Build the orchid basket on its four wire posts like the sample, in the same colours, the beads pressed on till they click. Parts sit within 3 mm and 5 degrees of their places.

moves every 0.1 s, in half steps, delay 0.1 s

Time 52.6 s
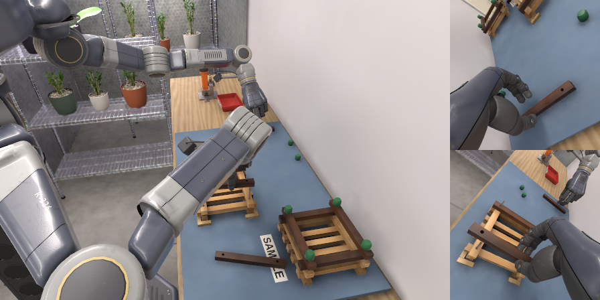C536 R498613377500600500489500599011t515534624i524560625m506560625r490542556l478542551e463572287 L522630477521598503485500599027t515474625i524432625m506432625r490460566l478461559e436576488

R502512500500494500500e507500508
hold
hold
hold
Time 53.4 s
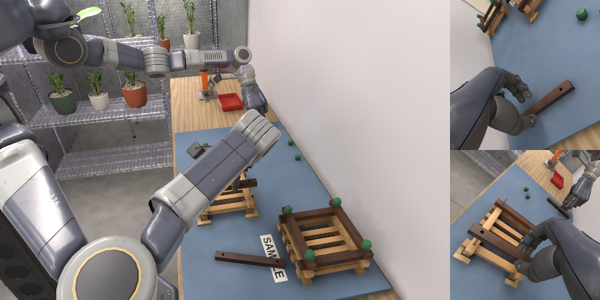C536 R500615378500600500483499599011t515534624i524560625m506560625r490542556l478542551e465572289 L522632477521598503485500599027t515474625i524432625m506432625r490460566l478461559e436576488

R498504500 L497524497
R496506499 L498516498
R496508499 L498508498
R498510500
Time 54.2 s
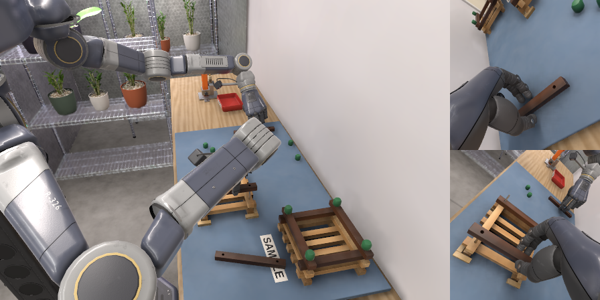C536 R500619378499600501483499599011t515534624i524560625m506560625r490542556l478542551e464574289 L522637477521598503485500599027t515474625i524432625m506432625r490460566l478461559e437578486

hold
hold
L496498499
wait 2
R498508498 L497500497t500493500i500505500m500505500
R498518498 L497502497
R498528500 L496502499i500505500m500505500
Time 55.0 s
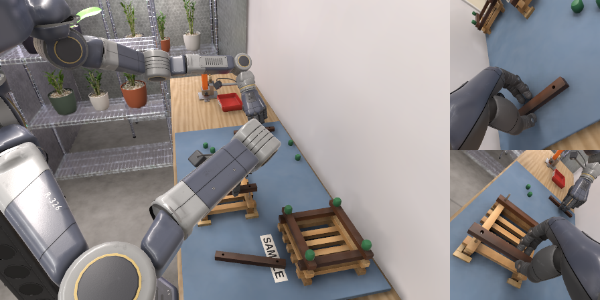C536 R500620378500600501483499599011t515534624i524560625m506560625r490542556l478542551e464575289 L522637477521598503485500599021t515471625i524434625m506435625r490460566l478461559e437578486

R498534500t501509498i499496499m500496498 Lt500494500i500505500m500505500
R498530500t500503499i500498499m500499499e497510503 Lt500495500i500505500m500505500
R498520500t500499500i500501500m500501500 Lt500499500i500505500m500500499
R498510498t500498500i500502500m500502500 Lt501495498i500502499m500502499
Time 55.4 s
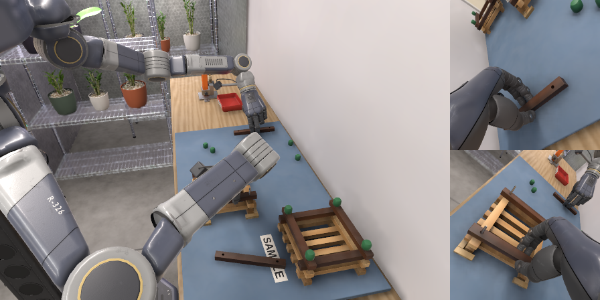C536 R500627378499600501483499599013t515533624i524560625m506561625r490542556l478542551e462578290 L522637477521598503485500599013t515467626i524439626m506439626r490460566l478461559e437579486

Rt500497500i500504500m500503500 L498498500t501490496i499503498m500503498r500499498l501499498
Rt500496500i500504500m500504500 L498486500t502485495i499504498m500506498r500500497
R498496500t500495500i500505500m500505500r500500503l501498502 L498468498500496500500t501487496i499505498l501500497
R496488499r500499504l501497503 L495450493500484500500r500500497l500500498e479490522
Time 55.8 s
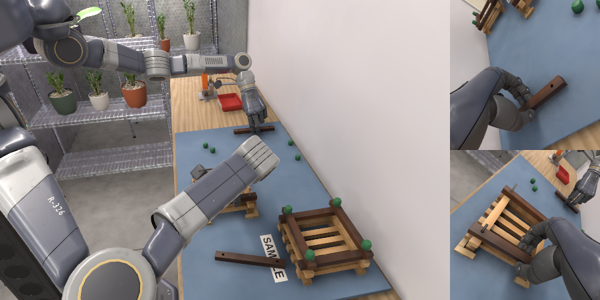C536 R500628378499600501483499599021t515529624i524565625m506565625r490542556l478542551e462578290 L522635477521598503484500599011t515465624i524439625m507439625r490460564l479460558e437578486

R497480497500502500500r500500505l500498505 L495438485500474500500r500500497l500500498e467494528
R498474489500504500500i500501500m500501500r500499504 L493436474500468498500r500500497l500500498e464500527
R503472478500506500500r500500504l500499503 L490438461500466500500e466502523
R507480457500512500500r500500502l501499502 L489446448500464500500r500500497l500499498e474502517
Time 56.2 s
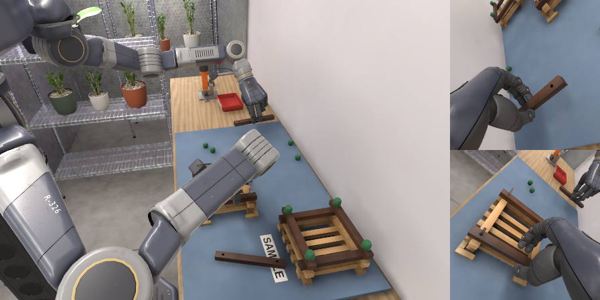C536 R500623377499600501485499599026t515526624i524567625m506568625r490541562l478539556e462576289 L521623473520598508465500594011t515465624i524439625m507439625r490460561l479460555e430578492

R512490435500516500500r500500502l501500502 L489456438500464500500e479502512
R514498417500518500500r500500502 L488466432500464500500r500499497l500499498
R515504409498520500500 L487472430500466500500
R516510407498522500500r500499501l500500501e451502461 L487478428498466500500
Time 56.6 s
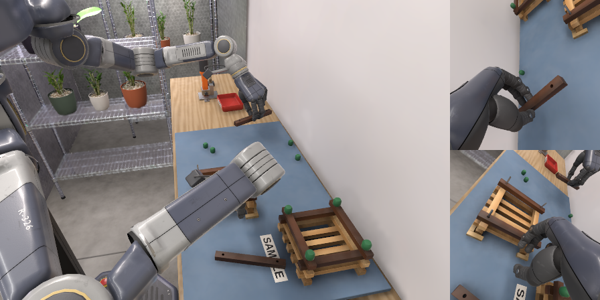C536 R503622362500600501498499600026t515526624i524568625m506568625r490541565l479539558e455576281 L519614460517598513441500581011t515465624i524439625m507439625r491459558l479459553e424578495

R515514411498522500500r500499501e454502468 L487484426498464500500r499499499l500499499
R514522427498518500500e462506477 L487490426500464500500
R509528447500514500500e472510488 L485492427500464500500
R505528468500510500500 L485496427500464500500r500498499l500500499
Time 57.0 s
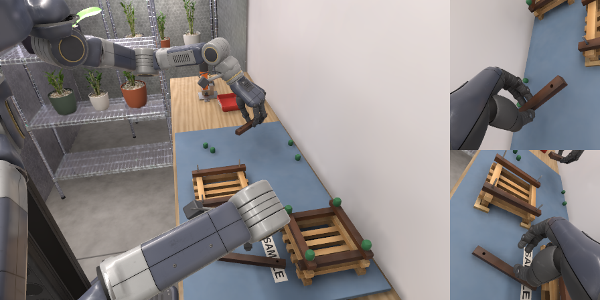C536 R507626344500600500513500599026t514526624i524568625m506568625r490540566l479539559e445577274 L516611444514598517422500563011t515465624i524439625m507439625r490459556l478458552e426578494

R501524488498506500500 L487498428500464500500
R498514498 L487498428500464500500
L487498428498464500500
L485500425498464500500e556496449
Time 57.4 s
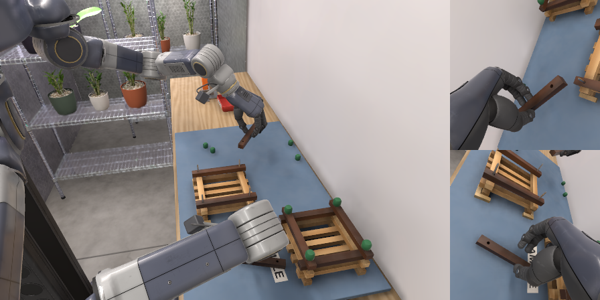C536 R507630341500600500517500599026t514526624i524568625m506568625r490540566l479539559e441579273 L513610428509598520408500540011t515465624i524439625m507439625r490457556l478458551e435579488

L485500425500464500500
L485500427500464500500
L487502428500464500500
L487504428500464500500
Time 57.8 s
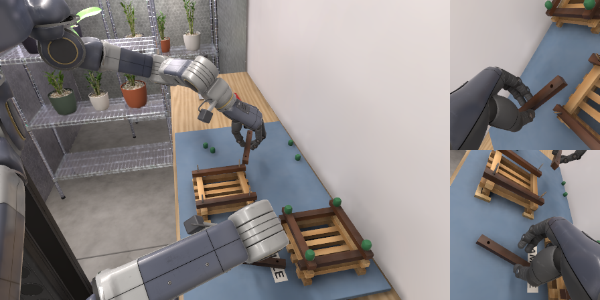C536 R507630341500600500516500599026t514526624i524568625m506568625r490540566l479539559e441579273 L510611411503598521401500514011t515465624i524439625m507439625r490457556l478458551e447578475

L487504430500466500500
L487506438500470500500e533492423
L488510450500474500500e524492436
L492514472500484500500
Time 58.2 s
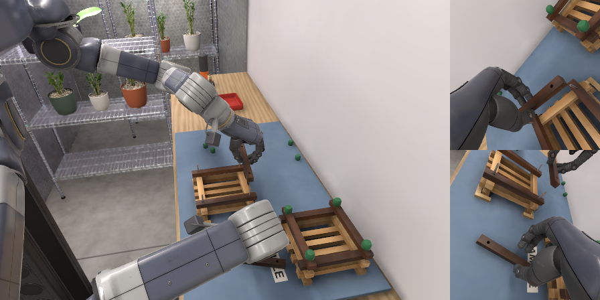C536 R507630341500600500516500599026t514526624i524568625m506568625r490540566l479539559e442579273 L508612397498598521401500489011t515465624i524439625m507439625r490457556l478458551e456578457

L494518489500492500500
L496512499
L498504502
hold
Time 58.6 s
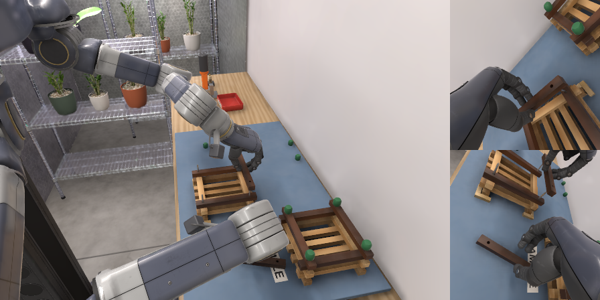C536 R507630341500600500516500599026t514526624i524568625m506568625r490540566l479539559e442579273 L507615394496598521401500483011t515465624i524439625m507439625r490457556l478458551e457579451

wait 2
R498498502
R497498503 L499498504
L499498506
hold
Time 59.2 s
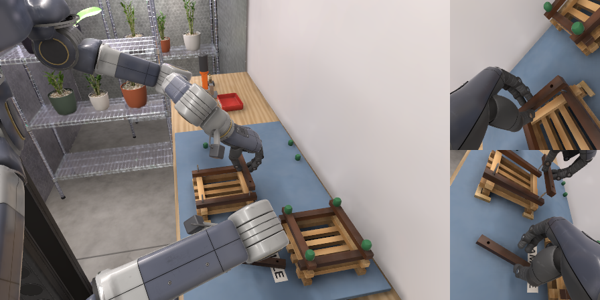C536 R507630341500600500516500599026t514526624i524568625m506568625r490540566l479539559e442579273 L507615394496598521401500483011t515465624i524439625m507439625r490457556l478458551e457579452

hold
R498498502
hold
R498504502 L496500499
R497516503 L496500499503502497500
R497524503 L496500499503504497500
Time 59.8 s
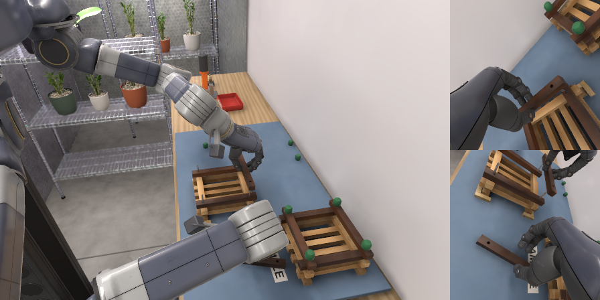C536 R507631341500600500516500599026t514526624i524568625m506568625r490540566l479539559e442580274 L507616394496598522401500483011t515465624i524439625m507439625r490457556l478458551e457579452

R498526502 L496502499
R498520502 L498504502
R498512502 L498506502
L498508502
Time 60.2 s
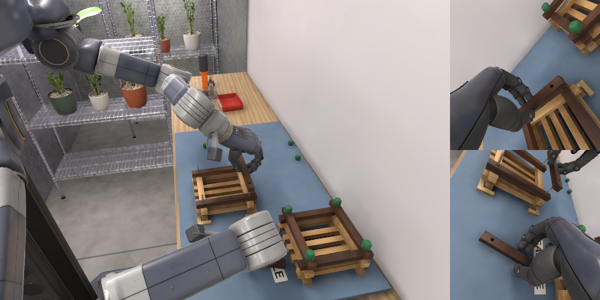C536 R507636341500600500516500599026t514526624i524568625m506568625r490540566l479539559e441582275 L507616394498597523401501485011t515465624i524439625m507439625r490457556l478458551e457579452

R498500502 L498510502
L498508502
L498504502
Lt501489497m499507497
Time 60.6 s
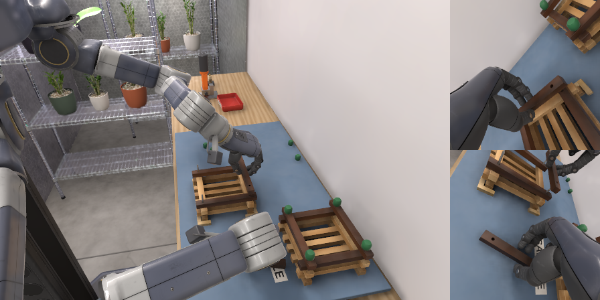C536 R507637341500600500516500599026t514526624i524568625m506568625r490540566l479539559e441583275 L507618393498597523401501485011t515465624i524439625m507439625r490457556l478458551e456580452

hold
hold
L497508503
Rt501505500i500496500m500496500 L497518503t501491497i499504499m500504498
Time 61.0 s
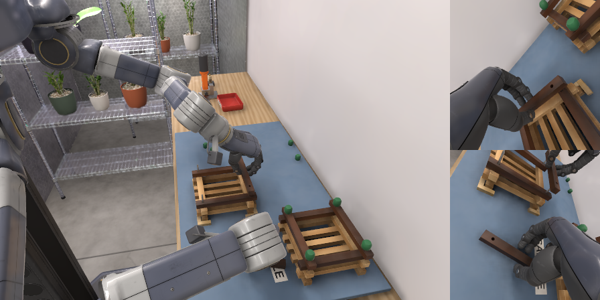C536 R507637341500600500516500599026t514526624i524568625m506568625r490540566l479539559e441583275 L507619393498597523401501485011t515466624i524439625m506439625r490457556l478458551e456580452

R498502502i500495500 L497520503t500497499i500501499m500502499
R498504502t500505500i500495500m500495500 L498518502t500501500i500499500m500499500
Rt500504500i500495500m500495500 L498512502t500502500i500498500m500498500
Rt500504500i500495500m500495500 Lt500503500i500497500m500497500
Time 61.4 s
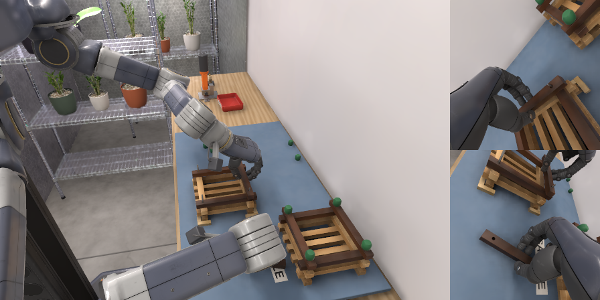C536 R507637341500600500516500599016t515531624i524563625m506563625r490540566l479539559e441583275 L507623394498597523401501485014t515467625i524438625m506438625r490457556l478458551e455582452

Rt500504500i500495500m500495500 Lt500504500i500495500m500496500
Rt500503499i500499499m500499499 L498496502t500506500m500495500r500502504l501501504
R498486502500502500500t501508498i499498499m500498499r500500499l500501499 L498488502l500501503
R498468502500506500500t501512496i499496498m500497498r500500497l501500497 L500480502r500502507l501502505
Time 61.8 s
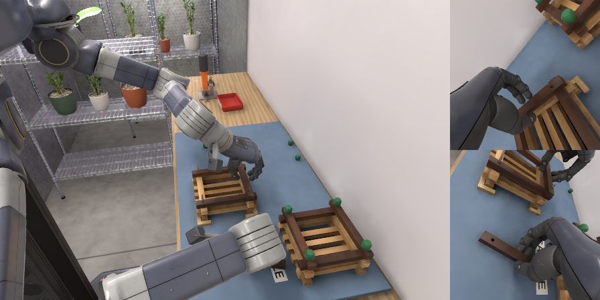C536 R507637341500600500517500599013t515532625i524560626m506560625r490540566l479539559e441583275 L507623394498597523401501485024t515472625i524433625m506433625r490458558l478459553e455583452

R495450503500516500500i499495498m499495498e495478485 L506474511498494500500r500500504l500501503
R492438509500528500500t501512496i499493498m499494497r500500497l501501497e492472480 L515474526496486499500r500500504
R488434518500534500500t501511497r500500497l501500497e490474479 L529478547492478498500r500500502l500500502e502488521
R482436527500536500500m500494498l500500498e493474484 L541484564489472496500r500500502e498492528
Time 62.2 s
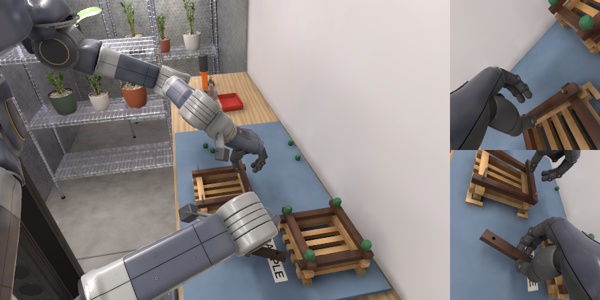C536 R507626342500600500532500595011t515534624i524560625m506560625r490540562l479539556e439579272 L510618397497598520402501478026t515474625i524433625m506432625r490459563l478460556e455581453

R476442538500536500500r500500497l500500498e499476487 L549490574487468495500r500500502e494496527
R471450547500536500500e508478493 L549494576487466495500l501500502
R466462554500536500500r500501497l500501498 L549496574487466495500r500501501
R463474557500536500500 L549496574487468493500
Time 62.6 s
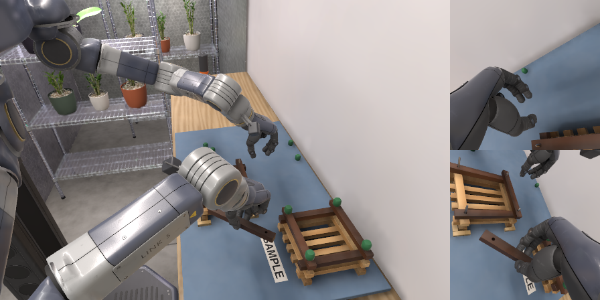C536 R501614351500600499556500583012t515533624i524560625m506560625r491540559l479540553e439574269 L521616413496599510411501455026t515474625i524433625m506432625r490459566l479461559e454580459

R460482561500536500500 L548498574490468492500
R460488563502536500500r499501498l500501499 L548498574490466492500
R460494563502538500500 L548500574490468490500
R460498563500538500500 L548502574490468490500e503488507
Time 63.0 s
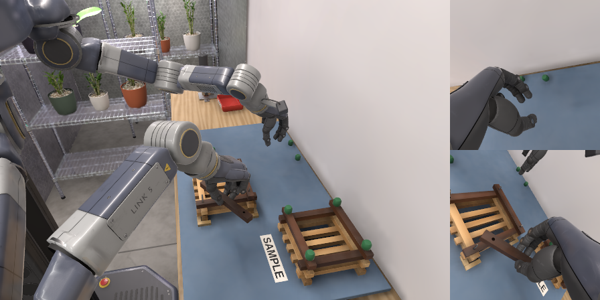C536 R493611364500600500576500565012t515533624i524560625m506560625r490541557l479541552e446574273 L533616428500600500425500434026t515474625i524433625m506432625r490460566l479461559e453579461

R460500563500538500500 L548506572490466490500e506486501
R462500563500538500500r500502499l500501499 L548512572492466488500e510486494
R462502563500536500500 L544520569492468488500
R460504561500536500500e564514604 L541524564492468488500
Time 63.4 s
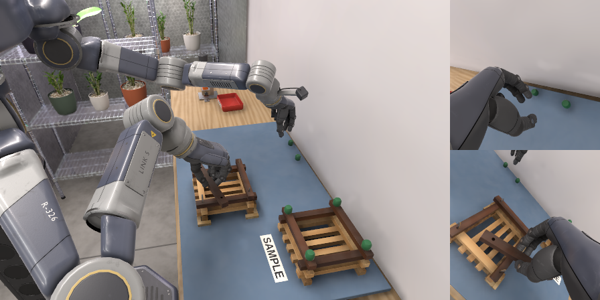C536 R485611378500600500591500541012t515533624i524560625m506560625r490543556l478542551e460579287 L544618444509599494444500417026t515474625i524433625m506432625r490460566l479461559e455577462

R463508556500534500500 L532536552494470489500
R469510547500528500500 L523544538496474489500
R480516528500518500500 L512540521498482491500
R490520510500510500500 L501528506499490496500
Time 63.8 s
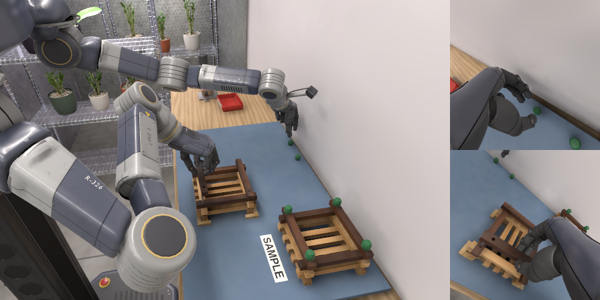C536 R478613389500600500598500519012t515533624i524560625m506560625r490543556l478542550e470582309 L551627454517598492463499407026t515474625i524433625m506432625r490460566l479461559e456576458

R496514501 L496512499500496498500
R496504499 L497502497
hold
hold
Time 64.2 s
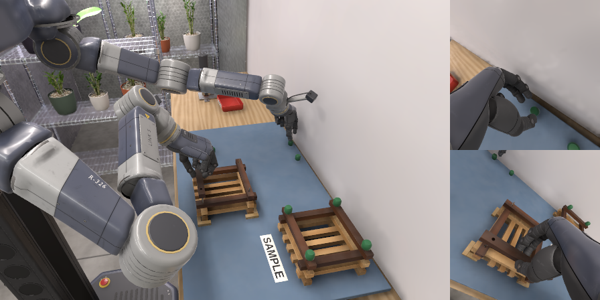C536 R478616389500600500599500516012t515533624i524560625m506560625r490543556l478542550e470584312 L552630455519598493465500406026t515474625i524433625m506432625r490460566l479461559e456577456

hold
hold
R498500498
L497496497
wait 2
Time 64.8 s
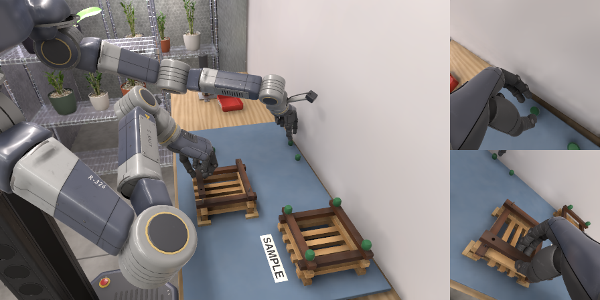C536 R478616389500600500599500516012t515533624i524560625m506560625r490543556l478542550e470584311 L552630455519598493465500406026t515474625i524433625m506432625r490460566l479461559e456577456

L498498500
hold
L498506500
R498498500501500496500 L498518500
R500498500501500494500 L496526499
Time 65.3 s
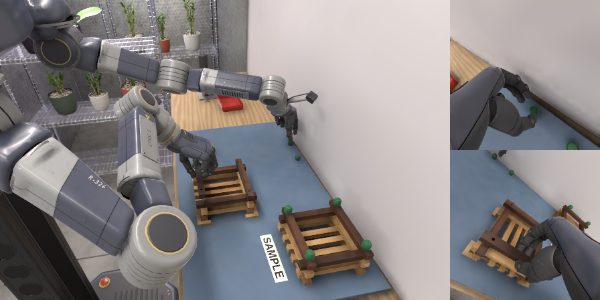C536 R478616389500600500599500516012t515533624i524560625m506560625r490543556l478542550e470584311 L552631454519598493465500406026t515474625i524433625m506432625r490460566l479461559e457577456

R500500500 L496526499
R498504500 L496520499
R496508499 L496512499
R498510502 L498506500
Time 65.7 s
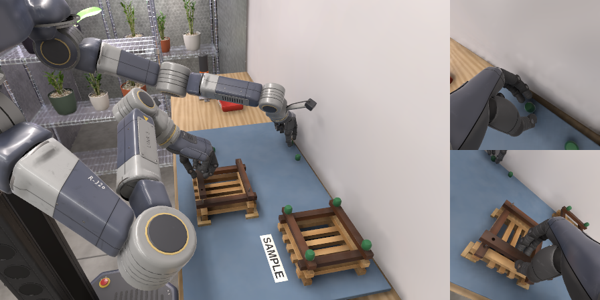C536 R478616389503600500599497516012t515533624i524560625m506560625r490543556l478542550e470585311 L552636454519598493465500406026t515474625i524433625m506432625r490460566l479461559e456579454

R498510502
R498508500
hold
hold
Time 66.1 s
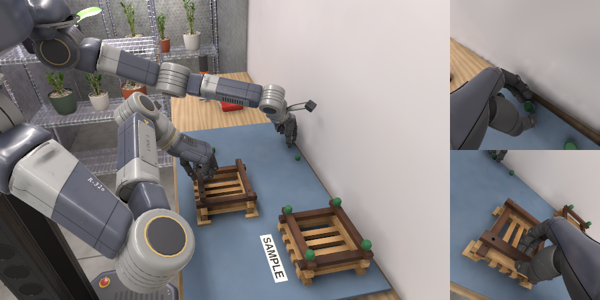C536 R478618389502600500599498516012t515533624i524560625m506560625r490543556l478542550e469586311 L552637454519598493465500406026t515474625i524433625m506432625r490460566l479461559e456579453

hold
R498508500e501496496 L496500499500500498500t500494500i500504500m500504500
R496518499t501509497i499496499m500496498 L496502499
R498522500t500503499i500499499m500499499 L496502501i500504500m500504500
R498520500t500499500i500501500m500501500 Lt500495500i500504500m500504500
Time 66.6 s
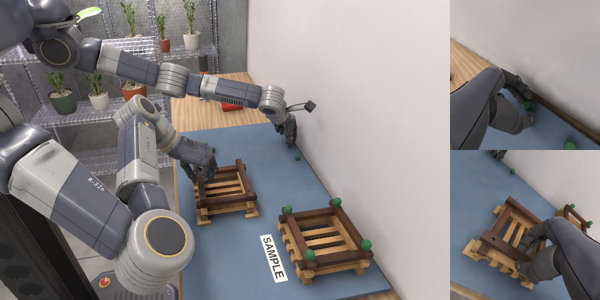C536 R478620389503600500599497517012t515533624i524560625m506560625r490543556l478542550e469585310 L552637454520598493465500406020t515470625i524436625m506435625r490460566l479461559e456579454

R498512500t500498500i500502500m500502500 Lt500495500i500504500m500504500
Rt500497500i500503500m500503500 Lt500495500i500504500m500504500
Rt500496500i500504500m500504500 L496500499t500500499i500499500m500505500
Rt500495500i500506500m500506500r500498504l500498504 L496498499t500497499i499501500m500501500
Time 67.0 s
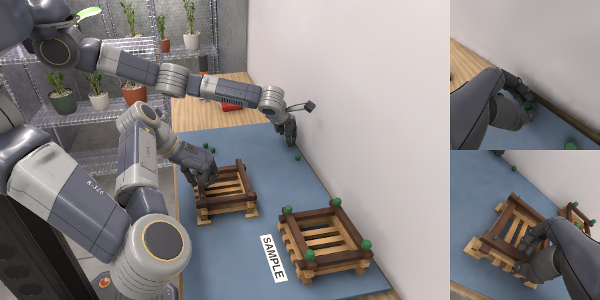C536 R478623389503600500599497517016t515531624i524562625m506562625r490543556l478542550e468587309 L552637454520598493465500406012t515466625i524439625m506439625r490460566l479461559e456579454

R498490500m500504500l500499503 L496486499t501492498i499503499m500501499r500500499l500500499
R498480500500498500500r500498507l501498506 L497468497498504500500t501487497i499506499m500503498r500500497l500500497
R496472499500492500500r500499504l501499502 L491446492498516500500t501491497i499505498m500503498
R498470500500486500500r500500504l501498503 L479434485500526500500m500504498r500500497e483500550
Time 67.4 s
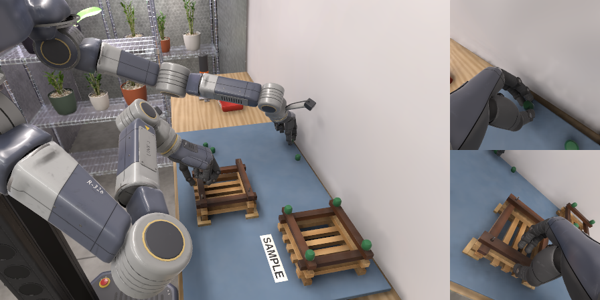C536 R478621389502600500599498517026t515526624i524568625m506568625r490541560l478540554e468586309 L552634454520598492464500407010t515465624i524438626m506439625r490460565l479461558e456579455

R503466495500478500500r500500502l501499503 L463436472500532500500r500500497l501499498
R506464489500472500500r500500502e501468459 L452444459500534500500t501491497i499506498l501499498
R512466482500470502500r500500502e495464448 L445458449500536500500t501489497m499505498r500500497l501499498
R517470477500468502500l500500501 L443468443500536500500r500500497l500500498
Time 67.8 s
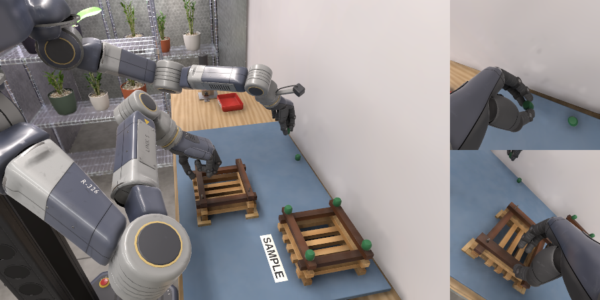C536 R479614388502600501595498532027t515526624i524568625m506568625r490541564l479539558e469581304 L545621448518598488444500417010t515465624i523439625m507440625r490460561l479460555e450581467

R522476472500468502500r500499501 L439476442500536502500l500500498
R525482471500468500500 L437482441500536502500r500499498l500500498e475516523
R525486469500468500500 L435486439500536500500r500499498l500499498e475514519
R525490469500468502500 L437490439500536500500e476516515
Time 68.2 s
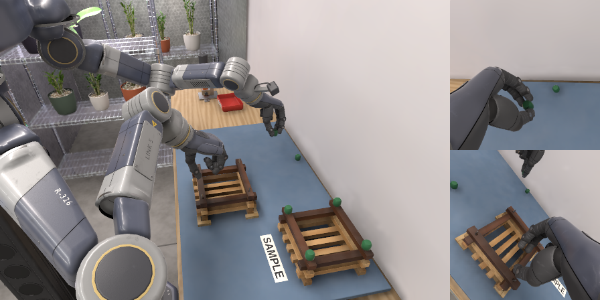C536 R484609383501600500584499554027t515526624i524568625m506568625r490540566l479539559e464575291 L532615435514598484424500435009t515464624i524439625m506440625r490460558l479460553e443586473

R525494469500468502500 L437494441498536502500e477516511
R527496469500468500500 L437494441500534502500t500490497r499499499e480516508
R525498471500472498500 L437496441500534502500e482514506
R520498476500478500500 L438498444500534500500e485512505
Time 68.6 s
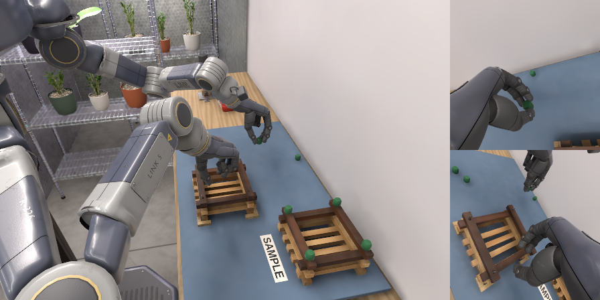C536 R490608376500600500568500573027t515526624i524568625m506568625r490540566l479539559e457571280 L518614422509598481409500458009t515464624i524439625m506440625r490459557l479459551e438589475

R512502484500484500500 L445500449500530500500r500498499e487510503
R506504491500490500500 L455502460500526500500t500493498i500505499m500503499e491508502
R501504496500494500500 L471508475498516502500r500499500
L484512488498508502500
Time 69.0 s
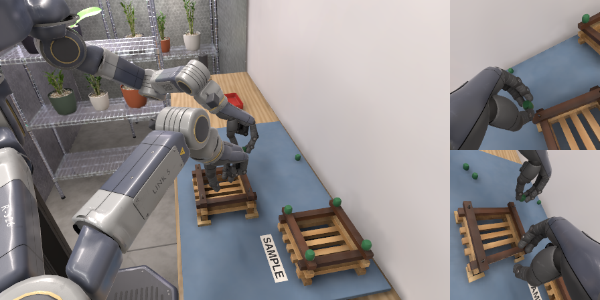C536 R493608372500600500558500581027t515526624i524568625m506568625r490540566l479539559e453570277 L506614411505598480402501480010t515464624i524439625m506440625r490457556l478459551e435592476

L495508497
L498502500
hold
hold
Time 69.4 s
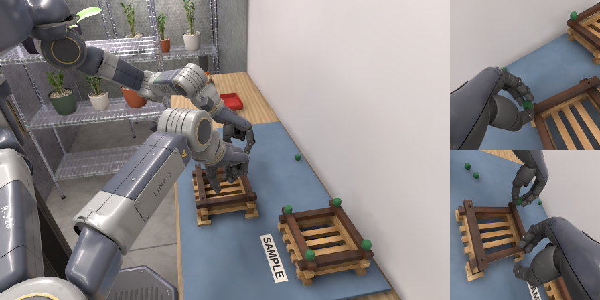C536 R494609371500600500558500582027t515526624i524568625m506568625r490540566l479539559e453570277 L504616409503598479401500483010t515464624i524439625m506440625r490457556l478459551e434593476

hold
hold
L498500502
L499500504
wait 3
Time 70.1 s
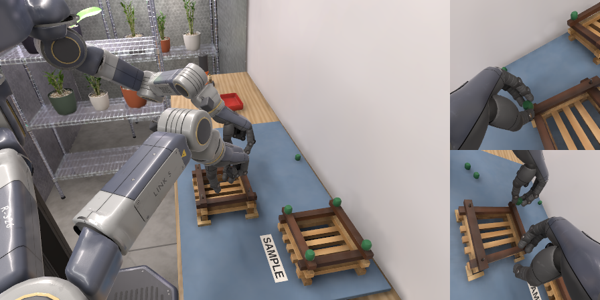C536 R493609371500600500558500582027t515526624i524568625m506568625r490540566l479539559e453570277 L504616409503598479401500483010t514464624i524439625m506440625r490457556l478459551e434593476

L496498499
L495498497
L496500499
L498504500
L498510502
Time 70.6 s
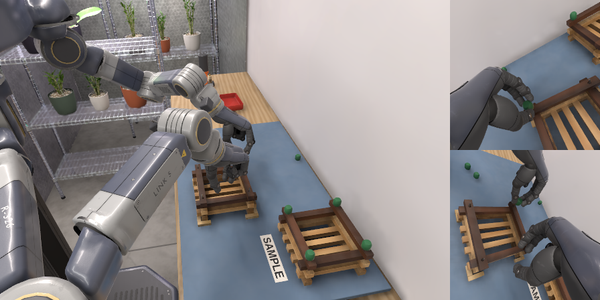C536 R493609371500600500558500582027t515526624i524568625m506568625r490540566l479539559e453570277 L504616409503598479401500483010t514464624i524439625m506440625r490457556l478459551e434593476

L498512500
L498512502
L498510502
hold
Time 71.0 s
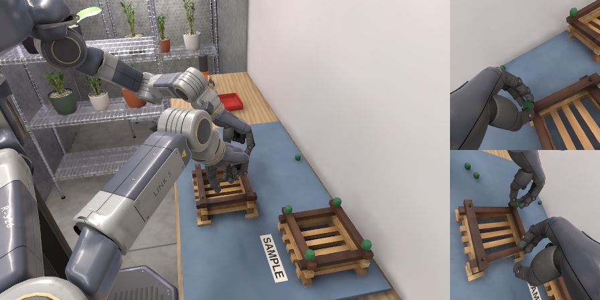C536 R494609371500600500558500582027t515526624i524568625m506568625r490540566l479539559e453570277 L504619409503598479401500483010t514464624i524439625m506440625r490457556l478459551e433594476

hold
L496500499
hold
Lt500495499i499504499
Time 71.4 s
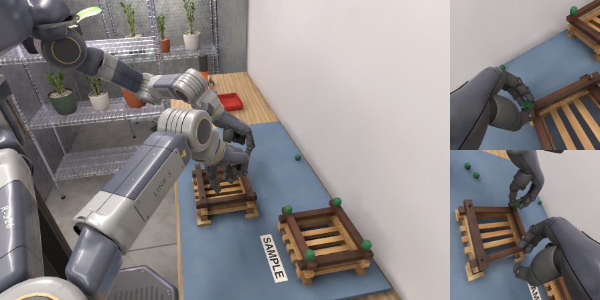C536 R494609371500600500558500582027t515526624i524568625m506568625r490540566l479539559e453570277 L504619409503598479401500483010t514464624i524439625m506440625r490457556l478459551e432595476

L498500500t500498500i500501500m500501500
L498502500t500501500i500499500m500499500
Lt500502500i500498500m500498500
L498498502502500500500t500503500i500496500m500496500
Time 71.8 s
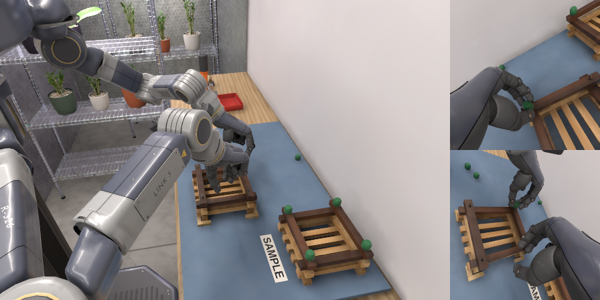C536 R493609371500600500558500582027t515526624i524568625m506568625r490540566l479539559e453570277 L504619409503598479401500483012t514466625i525439625m506439625r490457556l478459551e432595476

L498490500506500501500t500504500i500495500m500495500
L498480500510500500500t501507500i500495500m500494500r500501502l500501501
L500474498514500501500m500497500r500502506l500502505
L505472497516500503500i499498500r500501504l500501504
